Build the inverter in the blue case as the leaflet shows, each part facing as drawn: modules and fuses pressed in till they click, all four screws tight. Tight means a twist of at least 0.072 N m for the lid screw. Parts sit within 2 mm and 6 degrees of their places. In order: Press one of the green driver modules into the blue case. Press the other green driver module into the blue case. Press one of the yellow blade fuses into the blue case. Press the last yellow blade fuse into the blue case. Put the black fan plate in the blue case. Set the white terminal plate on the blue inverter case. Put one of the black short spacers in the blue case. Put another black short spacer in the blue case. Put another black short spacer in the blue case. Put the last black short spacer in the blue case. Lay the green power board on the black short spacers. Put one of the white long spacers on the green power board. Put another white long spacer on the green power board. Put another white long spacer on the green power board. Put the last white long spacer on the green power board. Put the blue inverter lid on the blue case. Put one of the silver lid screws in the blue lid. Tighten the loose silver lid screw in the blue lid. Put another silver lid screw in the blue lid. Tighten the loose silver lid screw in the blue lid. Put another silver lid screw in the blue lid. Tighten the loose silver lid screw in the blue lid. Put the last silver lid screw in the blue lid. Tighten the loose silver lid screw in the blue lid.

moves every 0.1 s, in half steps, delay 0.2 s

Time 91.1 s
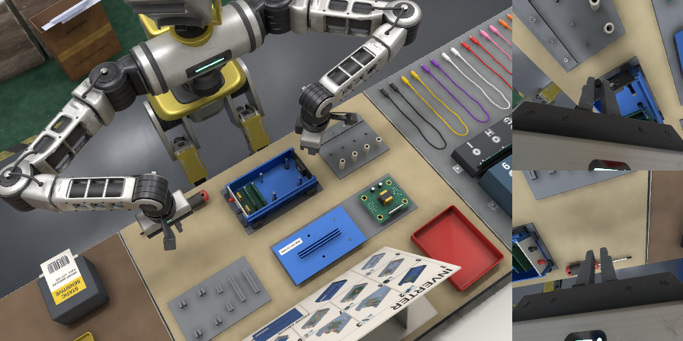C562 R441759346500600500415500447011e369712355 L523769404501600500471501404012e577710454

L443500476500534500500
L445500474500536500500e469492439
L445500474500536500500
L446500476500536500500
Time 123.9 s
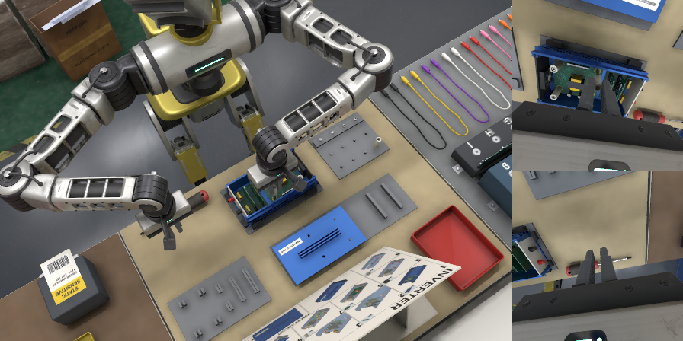C562 R441759346500600500415500447011e369712355 L499767376501600499415500447013e556707420

hold
hold
L500514500
L500528500
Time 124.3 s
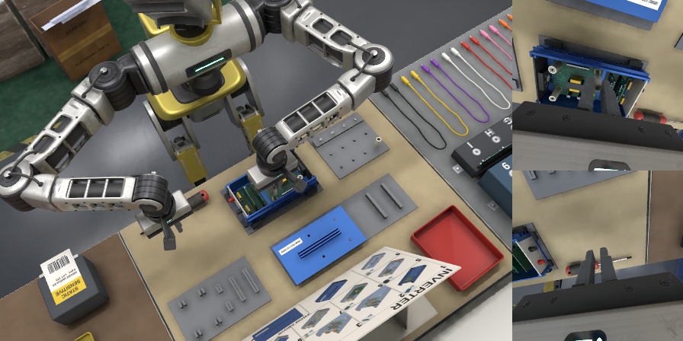C562 R441759346500600500415500447011e369712355 L499768376501600499415500447013e556707420

L500532500
L500542500
L500538500
L500514500
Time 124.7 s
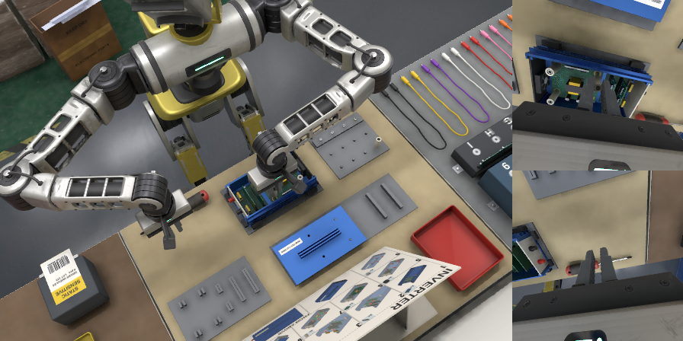C562 R441759346500600500415500447011e369712355 L499773376501600499415500447013e556709420

L500506500
hold
hold
L500502500500500500515
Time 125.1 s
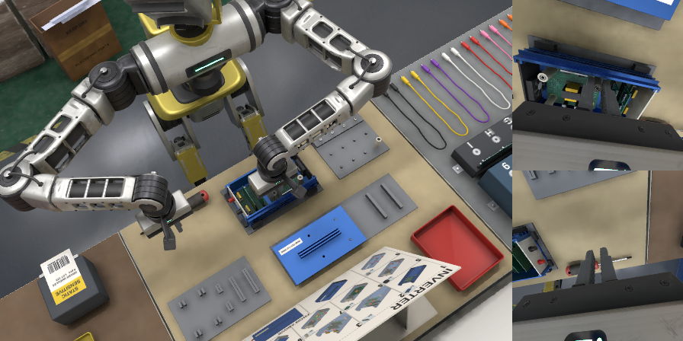C562 R441759346500600500415500447011e369712355 L499776376501600499415500447013e556712419

L500502500500500500506
hold
hold
L500488500
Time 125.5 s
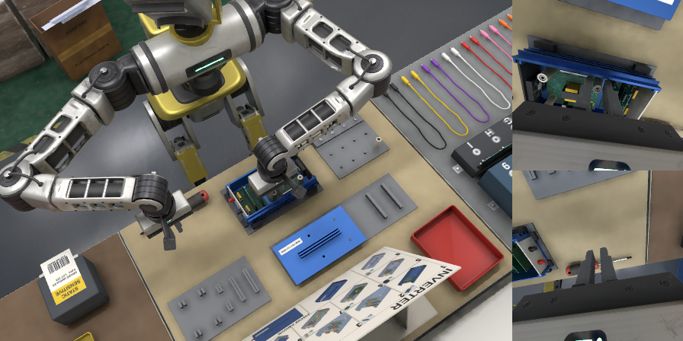C562 R441759346500600500415500447011e369712355 L499776376501600499415500447019e556712419

L501470501
L517460509
L540460523
L563470534
